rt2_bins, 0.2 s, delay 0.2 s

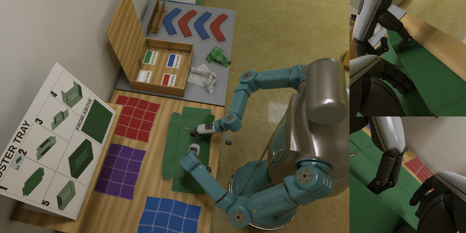R 506 1 31, 24 4 -97, 96 12 24, 25, tips 15 19 106, 17 75 107, 6 44 75. L 507 110 17, 2 0 -100, -9 100 0, 57, tips 14 -10 125, 21 -80 125, 4 -83 126. Base. Camera 467 628 1256, 13 -50 -85, -97 -25 0

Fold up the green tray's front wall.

0 126 128 131 128 128 128 179 128 128 128 128 128 128 128 128 128 128 128 128 128 128 128 115 128 127 128 128 128 128 128 128 128 128 128 128
